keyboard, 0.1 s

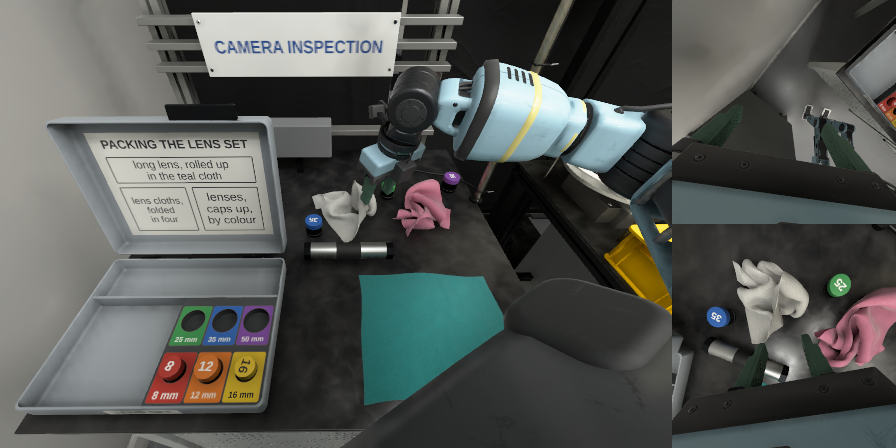R 84 360 451, -14 97 20, 82 0 57, 47. L -545 182 -83, 0 100 0, 87 0 50, 110. Base. Head -30 45. Camera 466, 0 71 71, 100 0 0

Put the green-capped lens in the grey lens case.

R> d9 w20 e2 z4
